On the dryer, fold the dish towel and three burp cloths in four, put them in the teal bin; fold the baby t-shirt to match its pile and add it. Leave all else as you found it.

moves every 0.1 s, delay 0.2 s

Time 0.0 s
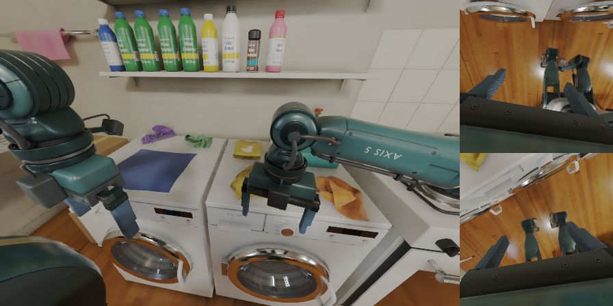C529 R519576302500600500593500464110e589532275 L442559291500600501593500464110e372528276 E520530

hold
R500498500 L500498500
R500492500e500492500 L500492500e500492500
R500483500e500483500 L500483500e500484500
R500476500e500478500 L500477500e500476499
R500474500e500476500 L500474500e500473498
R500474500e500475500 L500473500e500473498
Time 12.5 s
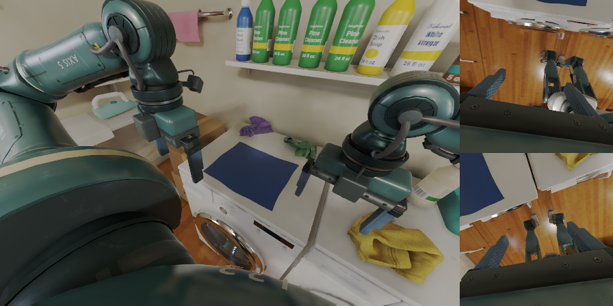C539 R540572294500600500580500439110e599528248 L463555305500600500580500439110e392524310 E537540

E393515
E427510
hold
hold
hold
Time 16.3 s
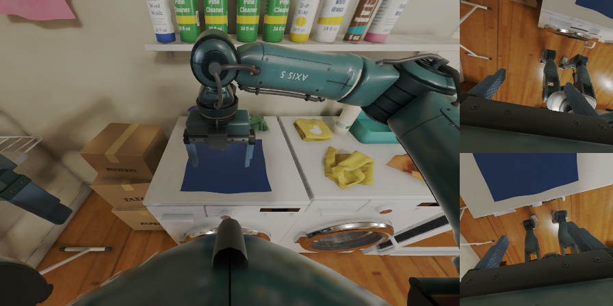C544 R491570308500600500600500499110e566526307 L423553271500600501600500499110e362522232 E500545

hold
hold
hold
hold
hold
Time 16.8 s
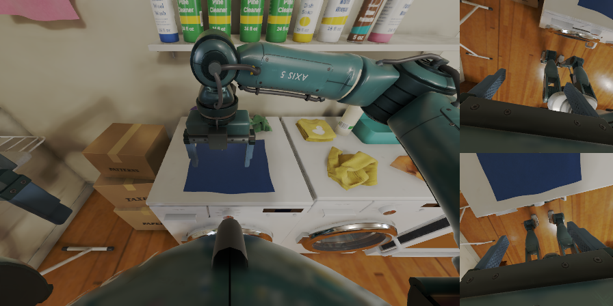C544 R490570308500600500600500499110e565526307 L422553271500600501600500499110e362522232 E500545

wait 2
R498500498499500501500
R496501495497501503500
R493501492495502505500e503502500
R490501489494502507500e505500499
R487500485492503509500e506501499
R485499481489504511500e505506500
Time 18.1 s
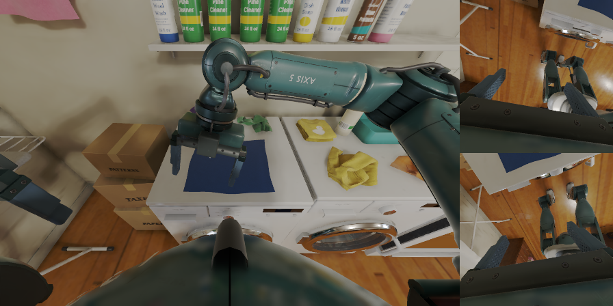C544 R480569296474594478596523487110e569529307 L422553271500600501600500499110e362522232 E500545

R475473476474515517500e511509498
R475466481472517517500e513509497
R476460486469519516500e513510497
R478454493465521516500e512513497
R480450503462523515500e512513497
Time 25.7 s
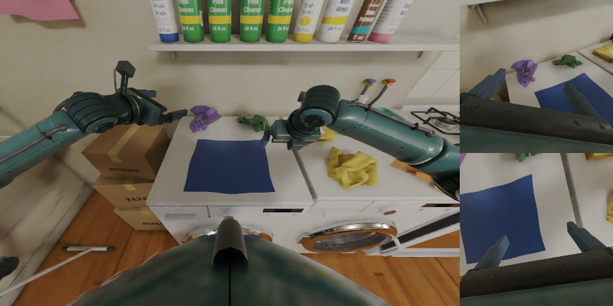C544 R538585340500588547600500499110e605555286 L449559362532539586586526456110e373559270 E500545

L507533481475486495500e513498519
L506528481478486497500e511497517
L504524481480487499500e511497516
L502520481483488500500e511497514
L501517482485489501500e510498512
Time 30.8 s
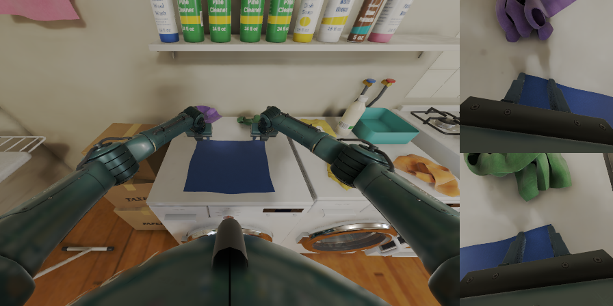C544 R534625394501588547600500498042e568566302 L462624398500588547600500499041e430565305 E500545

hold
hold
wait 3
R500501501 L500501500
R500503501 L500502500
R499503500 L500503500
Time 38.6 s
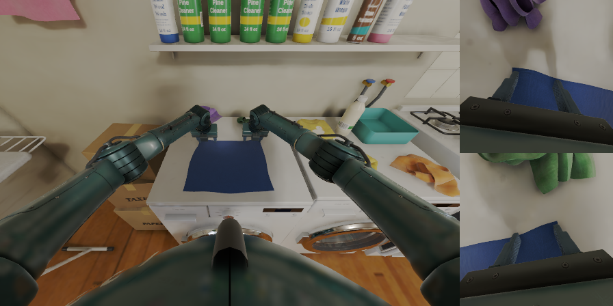C544 R525626395502591541600499498063e555564305 L468625395500591541600500498065e435565306 E500545

R496505499 L503506500
R496505499500500501495 L502505500500500500495
R496506500 L503505500
R497506500499500501495 L503505500499500500494
R496506500 L504506500
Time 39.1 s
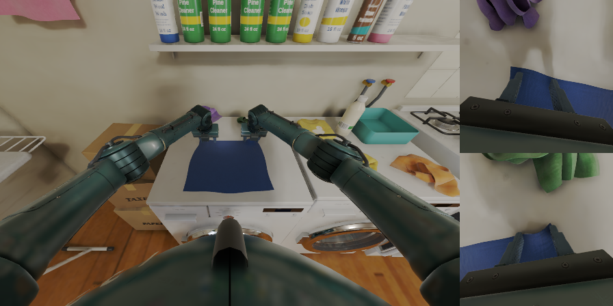C544 R523626395502591541600499498050e554564305 L470624395500591541600500498050e436565306 E500545

R496506500499500501494 L503506500499500500495
R496506499 L503505500
R497506499499500501495 L502505500499500500494
R496506500 L503506500
R496506500 L503505500
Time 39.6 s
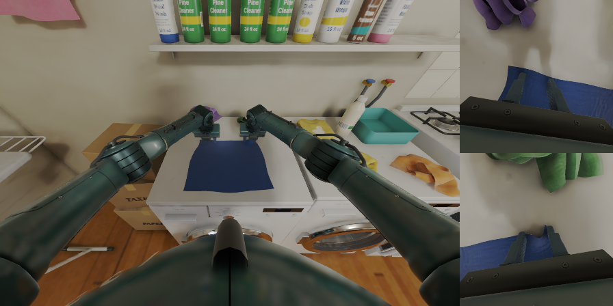C544 R522626395502591541600499498039e553564305 L471625395500591541600500498040e438565306 E500545

hold
hold
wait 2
R499506499499500502500 L502506500499499499500
R499506499499500502494 L502506500499499499493
R499506500
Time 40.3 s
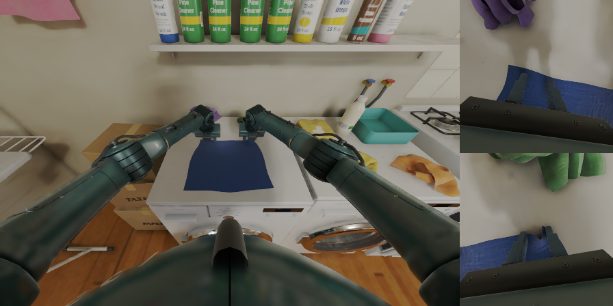C544 R521626395501591541600499499035e552564305 L472625395500591541600501498035e438564307 E500545

L501505500
hold
R499506499499500501494 L501505499500500499494
hold
hold
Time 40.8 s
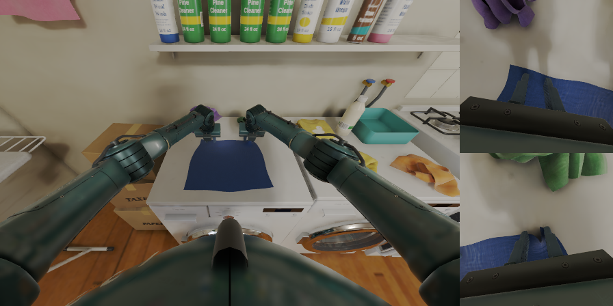C544 R521626395501591541600500499029e552564305 L472625395500591541600500499028e439564307 E500545

L501506500499500500500
R500506500499500500494 L501506500499500500495
hold
hold
L501505500
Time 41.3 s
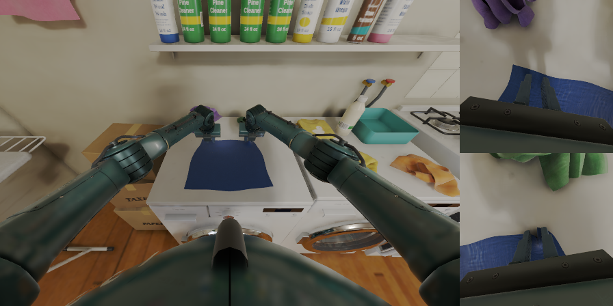C544 R521626395500591541600500499018e552564305 L472625395500591541600500499018e438564307 E500545

R500506500500500501494 L501505500499500500493
hold
hold
hold
R501507500499500500494 L501506500499500499494
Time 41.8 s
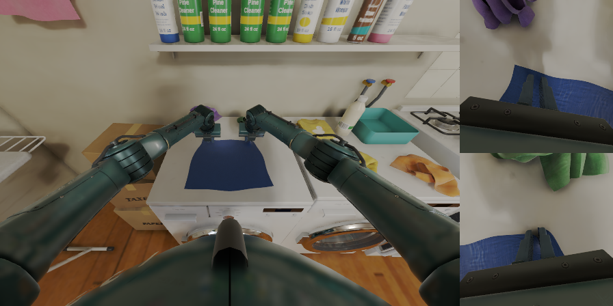C544 R521626395500591541600501499013e553564305 L472625395500591541600500499012e439564307 E500545

R501507500499500500494 L501506500499500499494
R501506499 L499505500
L499506500499500500495
hold
hold
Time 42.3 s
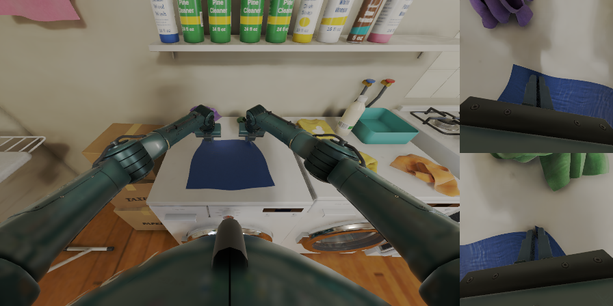C544 R521626395499591541600501499008e553564305 L472625395501591541600499499003e439564307 E500545

R500507500
L499505500
hold
R501506499 L499506500
hold
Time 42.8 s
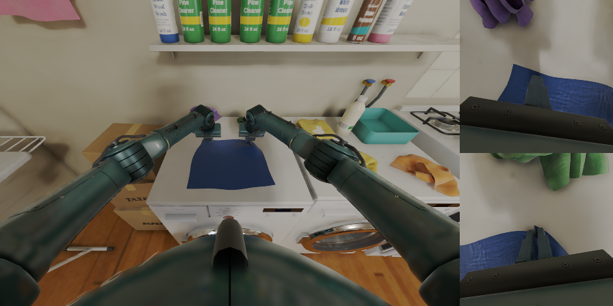C544 R521626395500591541600501499007e552564305 L472625395501591541600499499000e439564307 E500545

hold
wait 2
R500507500
L499505499
hold
R501506500 L499506500
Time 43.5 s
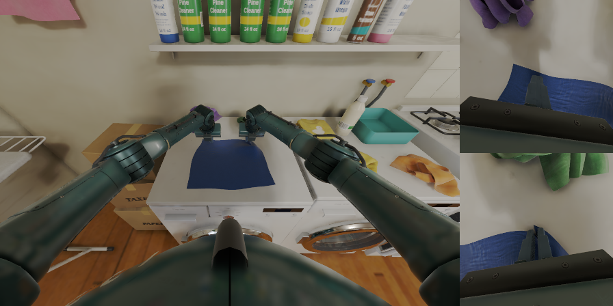C544 R521626395500591541600501499007e553564305 L472625395501591541600499499000e439564307 E500545

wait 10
R500507500
hold
hold
R501506500
hold
hold
L499505500
hold
L499506500
hold
hold
R500507500
hold
hold
R501506500
hold
hold
hold
hold
hold
L499505500
R500507500
L499506500
R501506500
hold
hold
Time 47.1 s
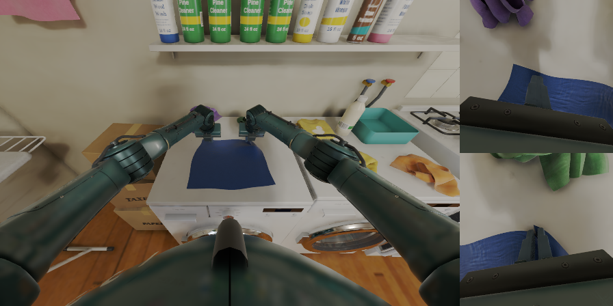C544 R521626395500591541600501499007e553564305 L472625395501591541600499499000e439564307 E500545

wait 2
R501503500499500499500 L499500500500500501515
R501501500 L499495500500500501529
R502499500 L499494500
R504498500 L498495500500500500535
R505498500 L498497501
R504497500 L498498501500500500531
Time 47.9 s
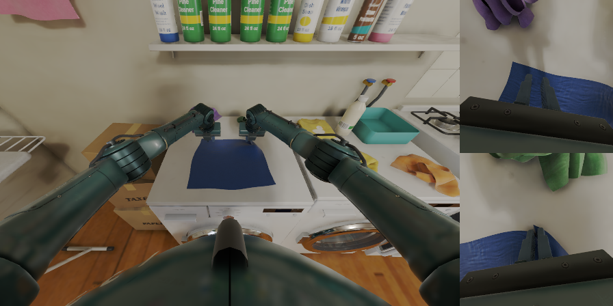C544 R521626394500592540600500499007e553564305 L472623394500591541600500499023e437564306 E500545

R504498500 L498499500
R504497500 L497499500500500500528
R504497500 L497499500
R505497500 L498499500500500500524
R505498500 L499499500
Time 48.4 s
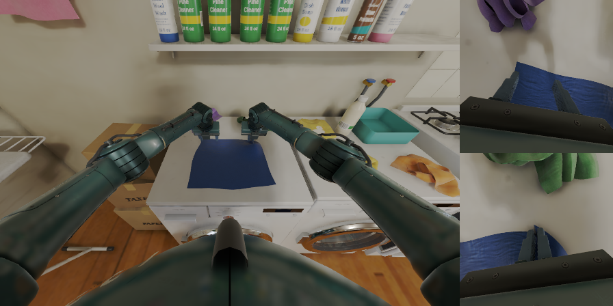C544 R523624394500592540600500499006e556564305 L471622395500591541600500499068e436564306 E500545

R504498500 L498499500500500500521
R504498500 L498498500
R504498500500500500490 L498499500
R503498500
L499500500
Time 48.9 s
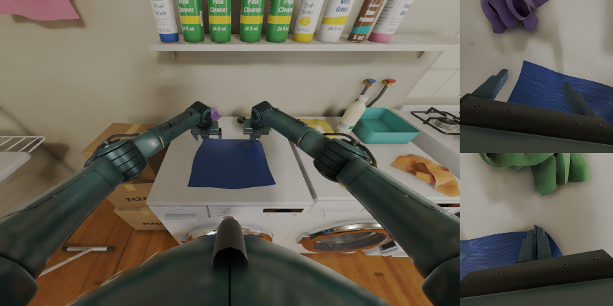C544 R526623394500592540600500499006e558564305 L470621395500591541600500499102e435564306 E500545

hold
hold
hold
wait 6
L508500506503500500500
L516500512506500500500
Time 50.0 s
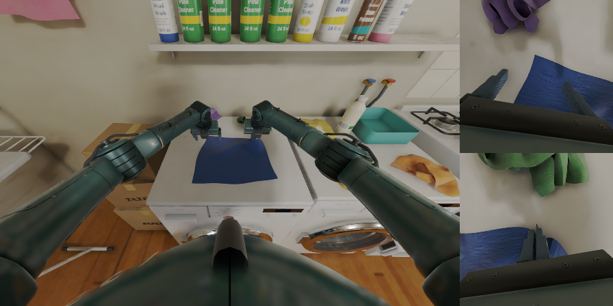C544 R526623394500592540600500499002e559564305 L469621395500591541600500499102e435564306 E500545

L520500515508500500500
L519499514508500500500
L519499514508500500500
L518500514508500500500
L512503509505500500500
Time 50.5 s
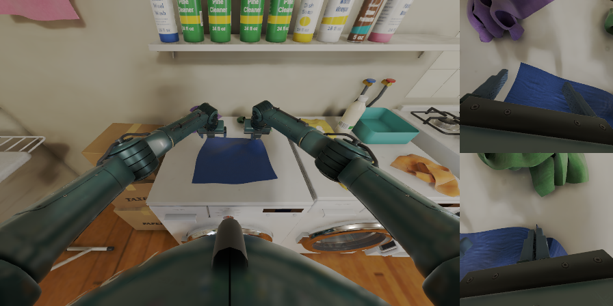C544 R526623394500592540600500499002e559564305 L477621400500587549600500499102e443563306 E500545

L504505503
L500505501
L499506500
hold
hold
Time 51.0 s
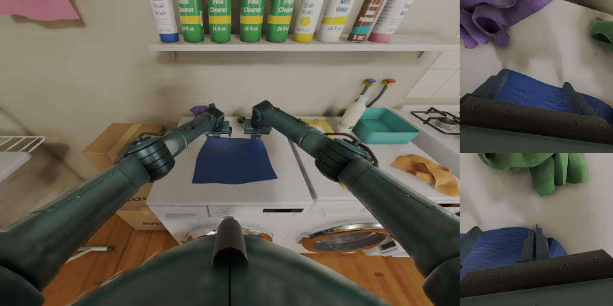C544 R526623394500592540600500499002e559564305 L481623404500583555600500499102e453562305 E500545

hold
L500501500
L500503500
L500504500
L500504500
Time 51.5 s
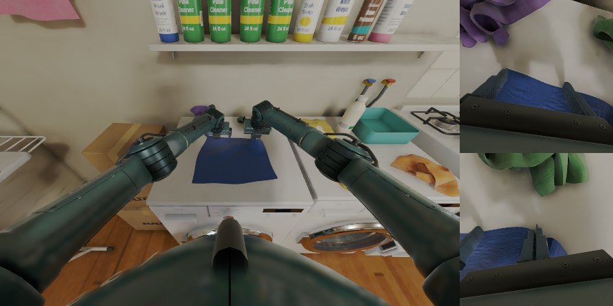C544 R526623394500592540600500499002e559564305 L482624404500583555600500499102e454562305 E500545

L500505500
L500506500500500500500
hold
L499505499
hold
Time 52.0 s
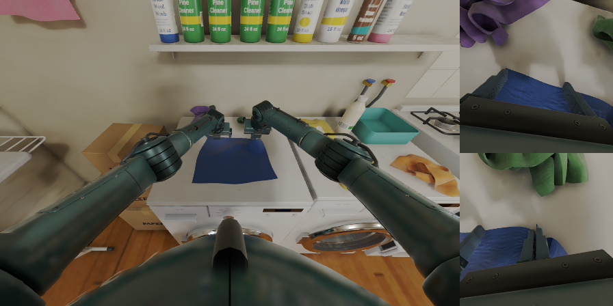C544 R526622394500592540600500499002e559564305 L482624404500583556600500499102e457561305 E500545

L499505499500500500500
hold
hold
hold
L499506499499500500491
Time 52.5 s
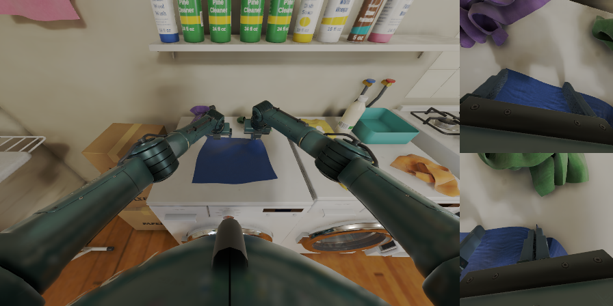C544 R526622394500592540600500499002e559564305 L482624404501582557600500499102e454562305 E500545

hold
L500506498499500500490
hold
L500505497499500500493
L500506497
L499506498499500500495
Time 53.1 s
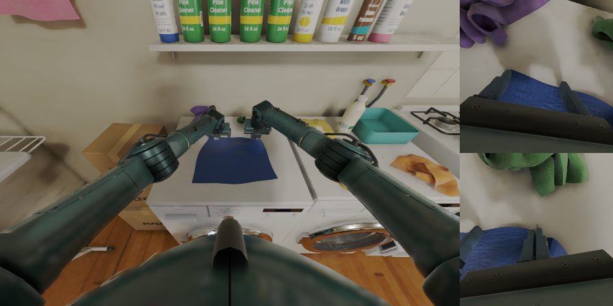C544 R526622394500592540600500499002e559564305 L482624404501582557600500498090e454562305 E500545

L500506498
L500506498498499500494
hold
L499506497499500500494
hold
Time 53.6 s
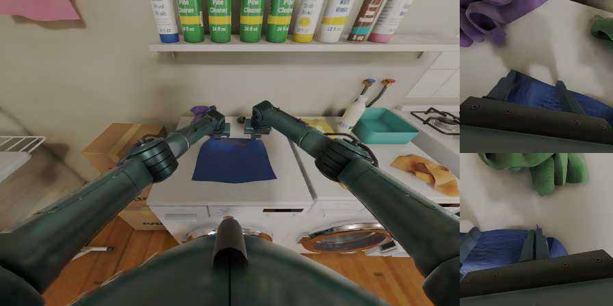C544 R526622394500592540600500499002e559564305 L483624404501582557600500498073e455562305 E500545

L498506498499500500494
L499506498498499500500
L500506498498499500494
hold
L499506497499500500494
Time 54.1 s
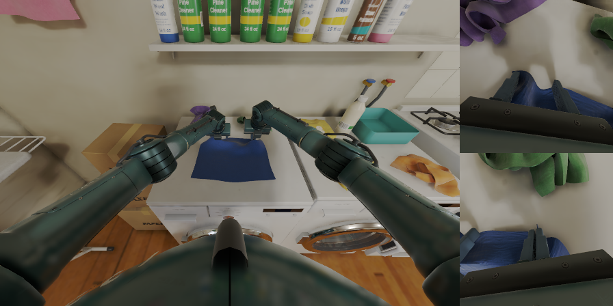C544 R526622394500592540600500499002e559564305 L483624404501582557600500498062e454563305 E500545

hold
L498506498499500500494
L499506498
L499506498498499500494
L499506497
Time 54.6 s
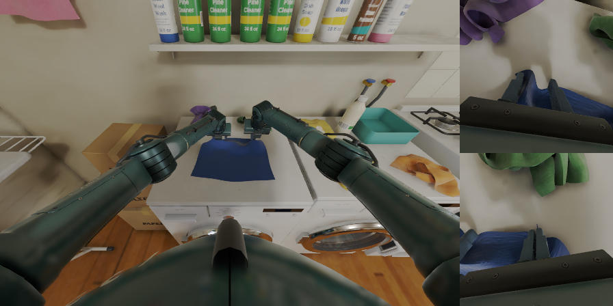C544 R526622394500592540600500499002e559564305 L483624403501582557600500498045e453563305 E500545

L500506497499500500495
L500506497
hold
L501506498498500499500
hold
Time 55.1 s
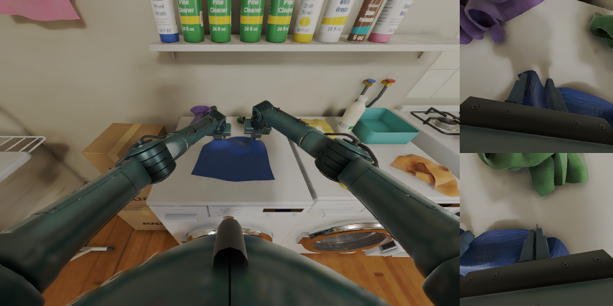C544 R526622394500592540600500499002e559564305 L483624403501583556600500498035e452563305 E500545

hold
L501506498499500499493
L500505498
L500505498499499499490
L499504498
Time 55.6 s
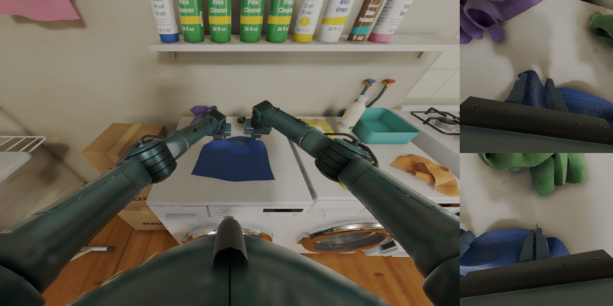C544 R526622394500592540600500499002e559564305 L483624403501583556600500498034e453563305 E500545

L499504497499500500492
hold
L499504498499500500496
L499504498
L498504498499500499493
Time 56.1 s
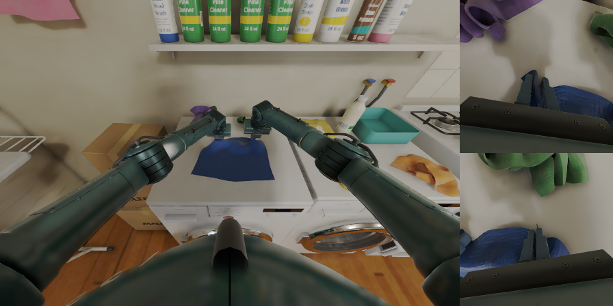C544 R526622394500592540600500499002e559564305 L483624402501583556600500499017e451564305 E500545

L498504498499500499493
L498504498
L498504498
hold
L498505499
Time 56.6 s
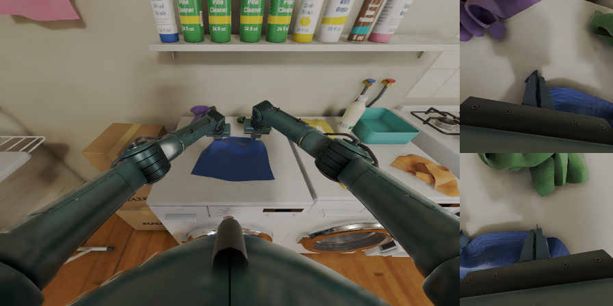C544 R526622394500592540600500499002e559564305 L483624402502583556600499498004e449564305 E500545

hold
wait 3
R501498501502500500500 L496499497498499501500
R503494502504500500500 L493494496497499501500
R504493503504500500500 L493490495497500501495
R505493502505500499500 L493488495497500501500
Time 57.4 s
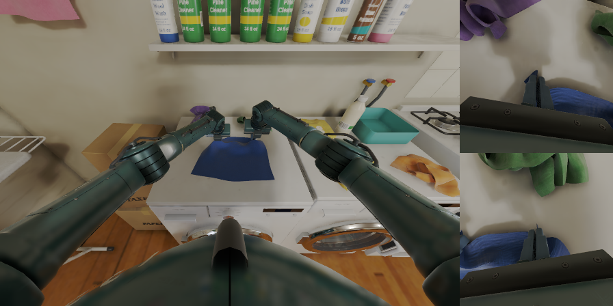C544 R526622394500591541600500499002e560564305 L482624401501584555600499499003e448565305 E500545

R508493502505501499500 L491487496497500501500
R509493502504501499500 L489487496497499501500
R510490498503501498500 L487486493
R511488493501501497500 L484485490
R512486490 L483484488499500502500
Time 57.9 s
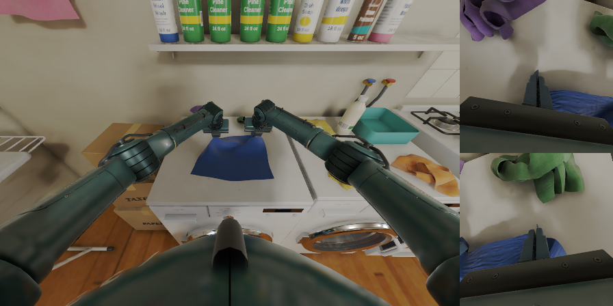C544 R526617395498587549600503499003e565564303 L481618398501586551600499499002e442563306 E500545

R513486490 L481484488
R515486491 L480484488
R517486491 L478485488
R519486491e516492498 L477485488
R520486492 L475486488
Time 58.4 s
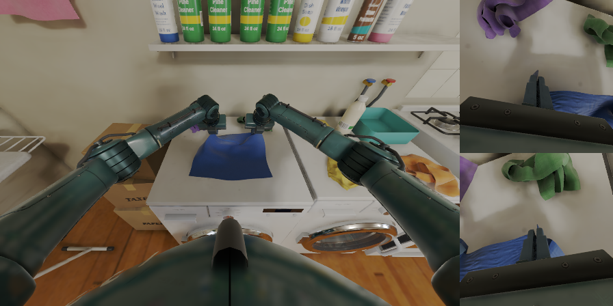C544 R525609390496587550600504501004e572564302 L479609392503586550600497499002e430564306 E500545

R522486492 L474486489
R523486493 L472486489
R525487493500504493500 L471485489e477491497
R526488494 L470486490
R527494498 L472492494
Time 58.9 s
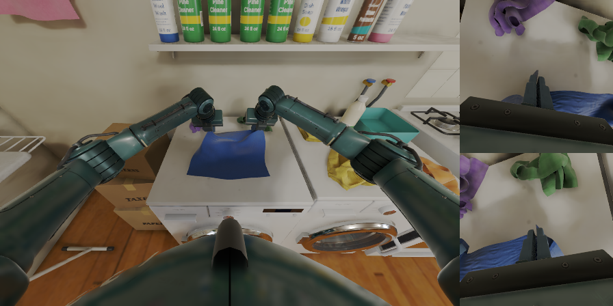C544 R524600384493587550600506502005e578561301 L476600385505586551600495498004e421563304 E500545

hold
hold
hold
R526503505
hold
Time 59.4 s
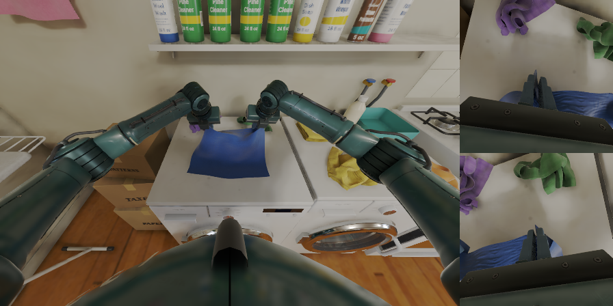C544 R523596381493586550600507503005e580560301 L475595382506586551600495498010e417561304 E500545

hold
R525503505 L478503502
R518502503 L484502500
R510502501 L490502497
R503502499 L496501496
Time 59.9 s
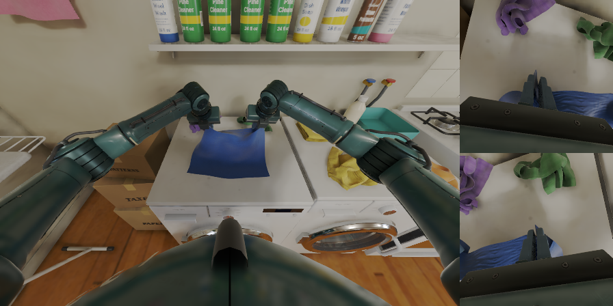C544 R523596381493587550600507503005e580560301 L475595382506586550600495498009e417561304 E500545

R499501497 L499500495
R500500492 L499500490
R502501486 L497500484
R502501483 L497500482
R502501483 L496499482
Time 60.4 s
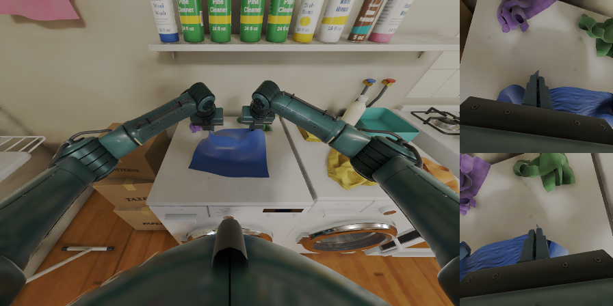C544 R520596379498587550600502499002e577560302 L477595380501587550600498500002e419561304 E500545

R503502483e509499497 L496500482
R503503482 L497501482
R503505482 L497504481
R503510481 L497508480
R503512481 L497511480
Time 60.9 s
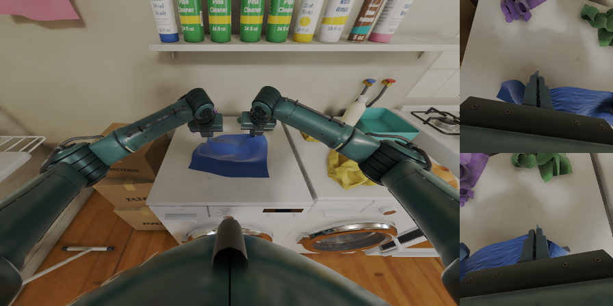C544 R520596369499586550600501499002e582561300 L476595369501587550600500500002e414564302 E500545

R504513480 L497512480
R504513480 L497511480e491505494
R504512482 L497510481e491503495
R504508489499501498500 L497507488
hold
